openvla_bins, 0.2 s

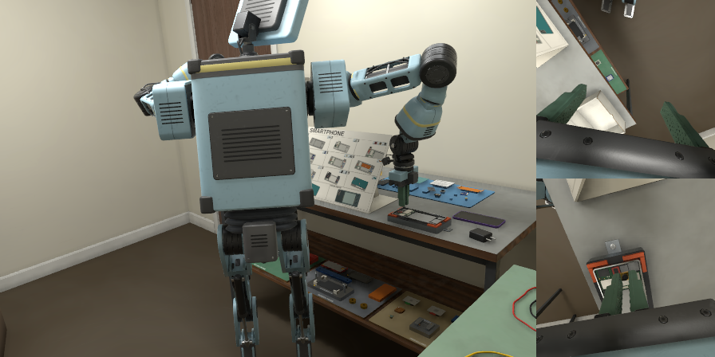R 471 82 1513, 9 95 30, 74 -27 62, 11. L -188 -270 1815, 9 95 29, -100 7 7, 110. Base. Camera 613, -9 -95 -29

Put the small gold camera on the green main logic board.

127 130 128 127 128 129 19 128 128 128 128 128 128 255 128 128 128
